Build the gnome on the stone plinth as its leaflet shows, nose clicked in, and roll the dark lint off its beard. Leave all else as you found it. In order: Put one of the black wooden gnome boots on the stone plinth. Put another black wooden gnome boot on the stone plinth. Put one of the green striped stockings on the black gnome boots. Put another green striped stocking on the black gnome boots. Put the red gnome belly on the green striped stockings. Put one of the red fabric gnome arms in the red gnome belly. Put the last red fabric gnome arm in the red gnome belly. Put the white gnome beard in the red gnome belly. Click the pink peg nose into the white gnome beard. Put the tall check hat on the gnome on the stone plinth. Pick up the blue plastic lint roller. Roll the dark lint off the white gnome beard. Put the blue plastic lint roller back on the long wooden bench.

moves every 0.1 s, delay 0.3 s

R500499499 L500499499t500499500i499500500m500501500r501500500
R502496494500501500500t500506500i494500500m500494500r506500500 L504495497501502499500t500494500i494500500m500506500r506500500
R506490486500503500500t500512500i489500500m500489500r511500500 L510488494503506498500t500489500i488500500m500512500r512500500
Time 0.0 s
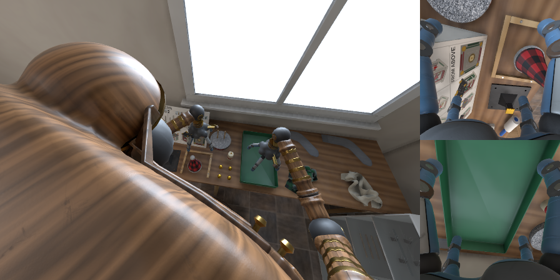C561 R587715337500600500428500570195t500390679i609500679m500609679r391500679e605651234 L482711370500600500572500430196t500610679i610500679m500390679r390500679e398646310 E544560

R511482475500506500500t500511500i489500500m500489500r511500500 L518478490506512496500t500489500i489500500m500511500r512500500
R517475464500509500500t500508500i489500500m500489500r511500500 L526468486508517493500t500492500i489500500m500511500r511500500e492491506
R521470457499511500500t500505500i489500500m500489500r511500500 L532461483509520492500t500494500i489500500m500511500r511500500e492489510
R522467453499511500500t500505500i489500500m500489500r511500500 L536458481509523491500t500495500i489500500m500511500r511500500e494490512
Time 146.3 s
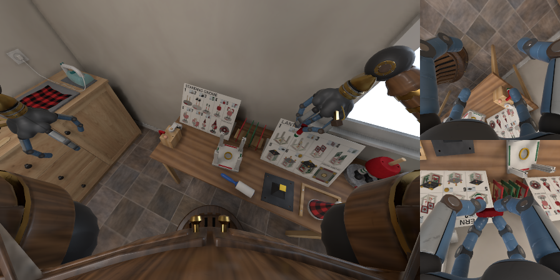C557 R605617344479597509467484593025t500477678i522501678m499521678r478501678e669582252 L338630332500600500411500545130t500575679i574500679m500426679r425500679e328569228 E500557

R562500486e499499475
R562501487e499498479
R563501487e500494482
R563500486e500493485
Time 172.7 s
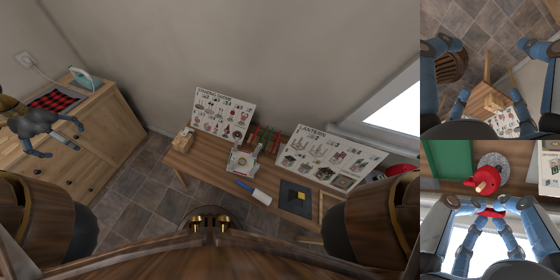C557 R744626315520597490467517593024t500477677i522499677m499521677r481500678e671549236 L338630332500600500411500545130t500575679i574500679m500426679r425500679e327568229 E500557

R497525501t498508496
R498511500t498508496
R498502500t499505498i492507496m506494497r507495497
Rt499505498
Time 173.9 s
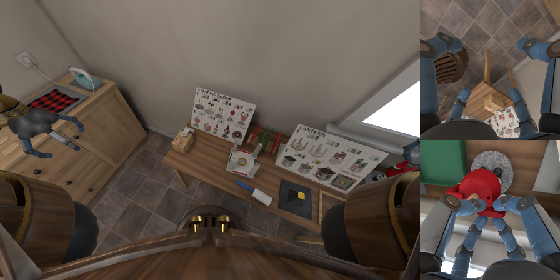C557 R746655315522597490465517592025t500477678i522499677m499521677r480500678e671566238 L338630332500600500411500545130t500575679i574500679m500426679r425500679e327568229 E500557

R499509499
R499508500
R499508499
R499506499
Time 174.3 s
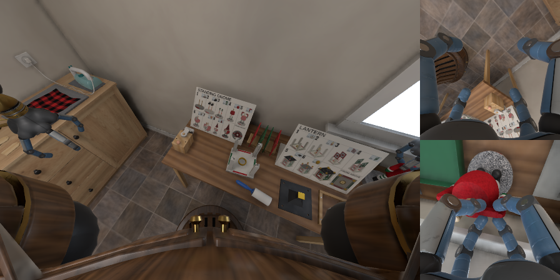C557 R745662314522597490461518590025t500477678i522499678m499521677r480500678e671569239 L338630332500600500411500545130t500575679i574500679m500426679r425500679e327568229 E500557

R499504499
hold
Rt499506497i490506495m507492496r509494496
Rt499507496i488507494m507491495r510493495
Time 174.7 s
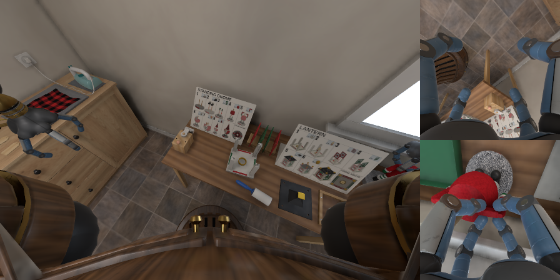C557 R745665314522597490461518590025t500477678i522499678m499521677r480500678e671571239 L338630332500600500411500545130t500575679i574500679m500426679r425500679e327568229 E500557

Rt499506497i491504495m504492496r508496496
Rt500502499i497502499m502497499r503498499
Rt500499500i501500500m500501500r499500500
Rt500498500i502500500m500502500r499500500
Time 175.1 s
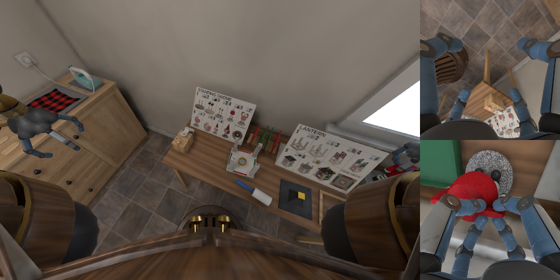C557 R746665314522597490462518590025t500477678i522499677m499521677r480500678e671571239 L338630332500600500411500545130t500575679i574500679m500426679r425500679e327568229 E500557

Rt500498500i502501500m501502500r498500500
Rt500498500i503501500m501503500r497500500
Rt500494500i507502500m501508500r491500500
Rt500491501i510502501m501510501r486499501
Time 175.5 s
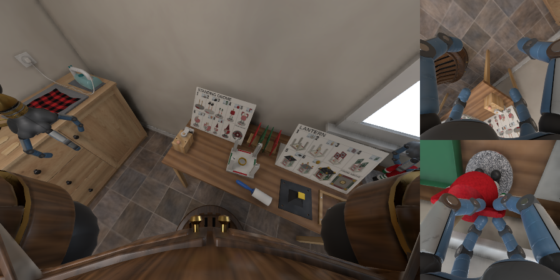C557 R745665314522597490462518591027t500475678i523497678m498522677r479501678e671571239 L338630332500600500411500545130t500575679i574500679m500426679r425500679e327568229 E500557

Ri507502501r485499502
R500499499t500498501m501504501r487499502
hold
hold
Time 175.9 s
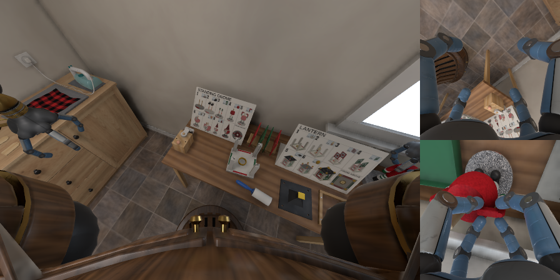C557 R745666314522597490461518590041t500469678i530499678m499529678r473500677e671571239 L338630332500600500411500545130t500575679i574500679m500426679r425500679e327568229 E500557

Rr499500501
R499497499r501500501
R499489499t500503499i497500499m500497499r502500499
R500477499t500500499i500500501m500501501r506500500
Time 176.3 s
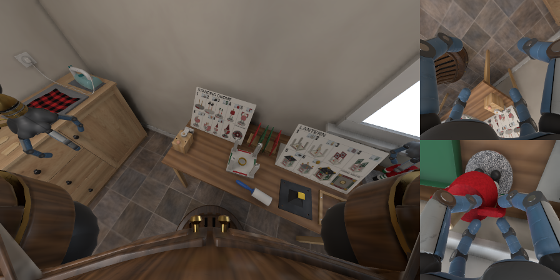C557 R745666314522597490461518590046t500467679i533500678m500532678r461500679e671571239 L338630332500600500411500545130t500575679i574500679m500426679r425500679e327568229 E500557

R500461499t500499500r505500499e501477497
R497448499t500495501i505500501m500505501r501500500e501470495
R488443502500497501500t500491501i509500500m500510500r493500500e499468490 Le500504503
R476446507500493501500t500490500i510500500m500510500r491500500e499470490
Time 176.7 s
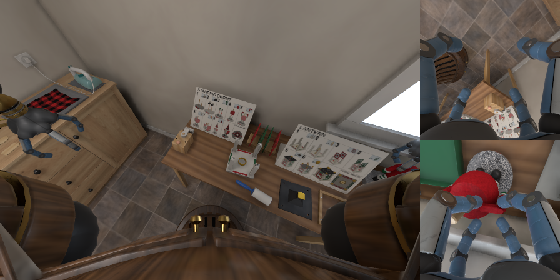C557 R745661314522597490461518590044t500468678i532500678m500532678r463500679e671569238 L338630332500600500411500545130t500575679i574500679m500426679r425500679e327568228 E500557

R460463513500488502500e498476488
R447480517500484502500e498483487
R440493520499482502500e498490490
R439498520499482503500e499495495
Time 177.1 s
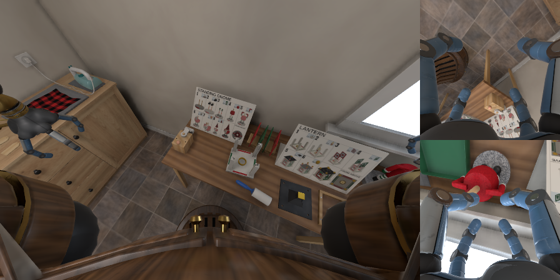C557 R740638316523597491457518588062t500459679i540500679m500540679r460500679e671555234 L338630332500600500411500545130t500575679i574500679m500426679r425500679e327569229 E500557

R439500521500482503500e500499499
R439500521500481503500e500498502
R438500521500481503500e500498505
R438500520500482503500e501501510
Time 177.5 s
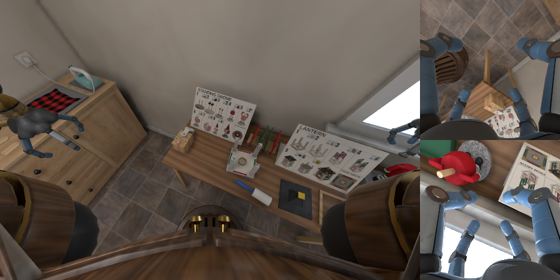C557 R716633325522597496435518574068t500456679i544500679m500544679r457500679e670549229 L338630332500600500411500545130t500575679i574500679m500426679r425500679e328569229 E500557

R438500520500482503500e501499513
R438501519500481503500e501499515
R437501515500481503500e501502515
R437499512500481503500e501502515
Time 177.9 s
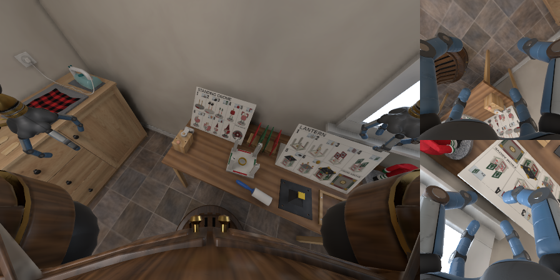C557 R689633335520598502417516553068t500456679i544500679m500544679r457500679e670548230 L338630332500600500411500545130t500575679i574500679m500426679r425500679e328569229 E500557

R436499506500481503500e501503513
R436500501500481503500e500501514
R436501496500481503500e500501513
R436500491499481503500e500502514
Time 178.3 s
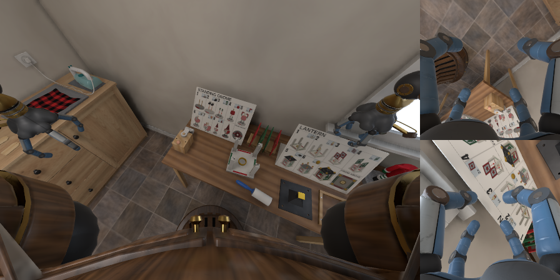C557 R662633342517598507405514528068t500456679i544500679m500544679r457500679e671548236 L338630332500600500411500545130t500575679i574500679m500426679r425500679e328569229 E500557

R436500489499481503500e500502516
R437502488500481502500e500503518
R437504491500481502500e499505527
R437505495499481502500e497507539
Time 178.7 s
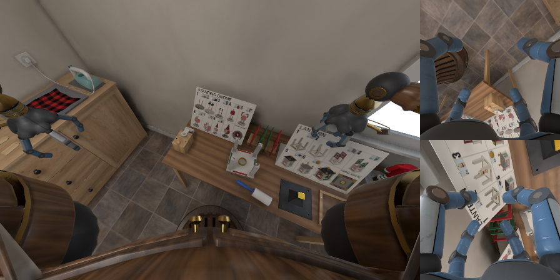C557 R634633341512599510401512499068t500456679i544500679m500544679r457500679e671548241 L338630332500600500411500545130t500575679i574500679m500426679r425500679e328569229 E500557

R436508501498481502500e495507550
R437510506498481502500e491509557
R439512511498481502500e485510563
R440513515498481501500
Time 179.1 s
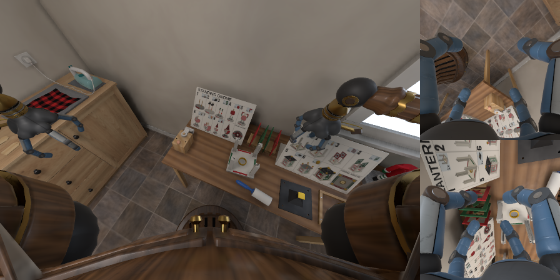C557 R606634338507599512405511471068t500456679i544500679m500544679r457500679e670549254 L338630332500600500411500545130t500575679i574500679m500426679r425500679e328569229 E500557

R441514517499481501500
R442515518499481501500
R443515519499482500500e463513564
R442514520499482500500e459511561
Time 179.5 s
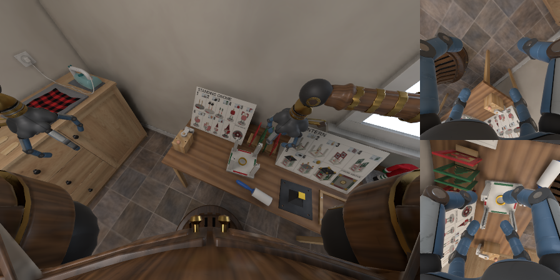C557 R578639343503599510417508444068t500456679i544500679m500544679r457500679e664552281 L338629332500600500411500545130t500575679i574500679m500426679r425500679e328569228 E500557

R442514519499481500500e456513556
R442514519499481501500e453514551
R443515520499482501500e451512546
R444515520499482500500
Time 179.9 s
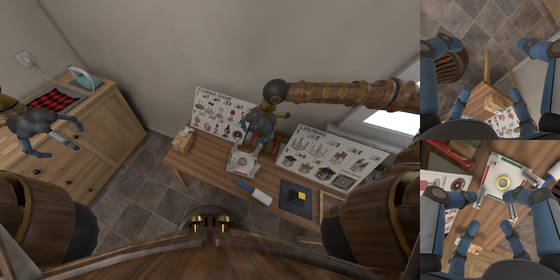C557 R552646352501600508437507423068t500456679i544500679m500544679r457500679e648558310 L338630332500600500411500545130t500575679i574500679m500426679r425500679e328569228 E500557

R443514520499482500500
R443514519500482501500
R443515519500482501500e444511529
R443514520500482501500e441509526
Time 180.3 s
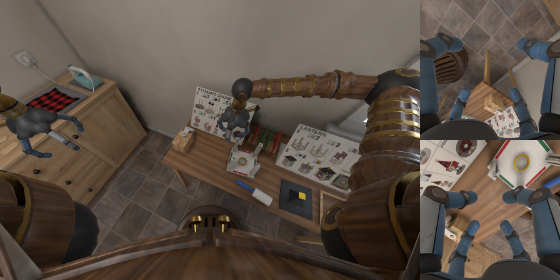C557 R526653361499600505461504408068t500456679i544500679m500544679r457500679e626563331 L338629332500600500411500545130t500575679i574500679m500426679r425500679e328568228 E500557

R443514521499482501500e442513521
R443514520499482501500e441514517
R443514521500482501500e437511514
R444514520500482501500
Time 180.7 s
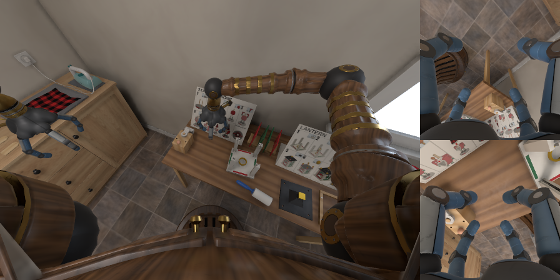C557 R500660370499600502488502401068t500456679i544500679m500544679r457500679e601568345 L338630332500600500411500545130t500575679i574500679m500426679r425500679e328568227 E500557

R448512519500483501500
R454511517501485501500
R467508513501489501500e457507500
R479505509501493501500
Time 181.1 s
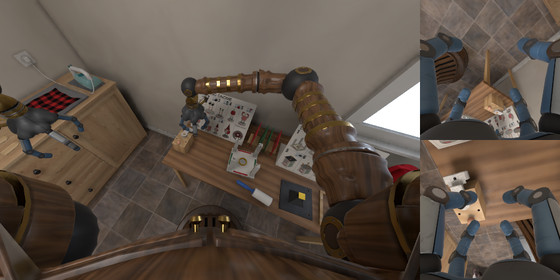C557 R475667379499600498517498401068t500456679i544500679m500544679r457500679e574574351 L338630331500600500411500545130t500575679i574500679m500426679r425500679e329569227 E500557

R491501505
hold
hold
R502499499501500500500
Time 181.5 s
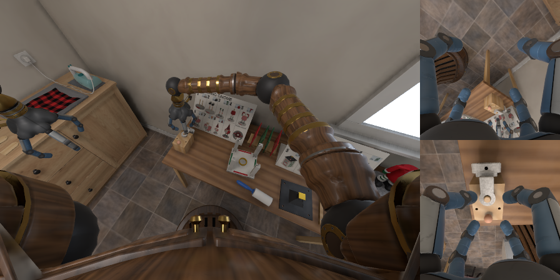C557 R459671384499600497534497406068t500456679i544500679m500544679r457500679e556578351 L339630331500600500411500545130t500575679i574500679m500426679r425500679e329569227 E500557

R501501499
R500506498
R501513497500499500500
R502522497
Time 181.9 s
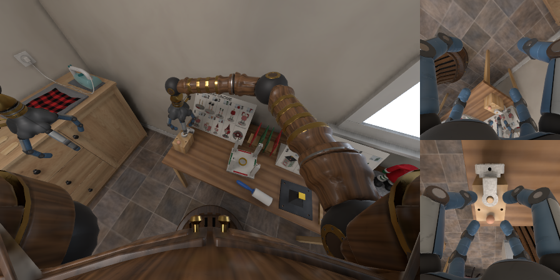C557 R458671385499600498535498406068t500456679i544500679m500544679r457500679e555578351 L339630331500600500411500545130t500575679i574500679m500426679r425500679e329569227 E500557

R502527498e492514497
R501526498
R501521498
R502516498
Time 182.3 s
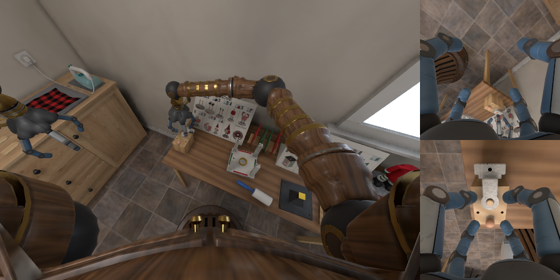C557 R458677385499600498535498407068t500456679i544500679m500544679r457500679e554582351 L339630332500600500411500545130t500575679i574500679m500426679r425500679e329569227 E500557

R501511499
R501505500
hold
hold
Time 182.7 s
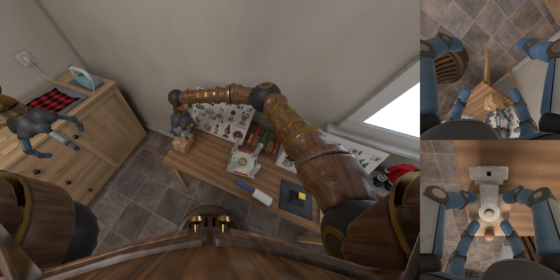C557 R458688384500600497535498406068t500456679i544500679m500544679r457500679e552587349 L339630331500600500411500545130t500575679i574500679m500426679r425500679e329569227 E500557

Rt500503500i497500500m500496500r503500500
Rt500505500i494500500m500494500r505500500
Rt500505500m500494500r505500500
Rt500505500i494500500m500494500r505500500
Rt500505500i494500500m500494500r505500500
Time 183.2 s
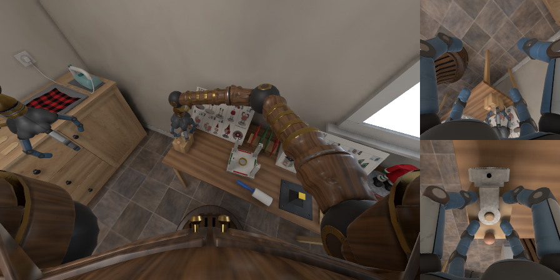C557 R458689384499600498535498406067t500457679i543500679m500543679r457500679e552588349 L339630332500600500411500545130t500575679i574500679m500426679r425500679e329569227 E500557

Rt500505500i494500500m500494500r505500500
Rt500499500i494500500m500494500r505500500
Ri499499500m500494500r505500500
Rt500502499i497499499m500498499r501500499
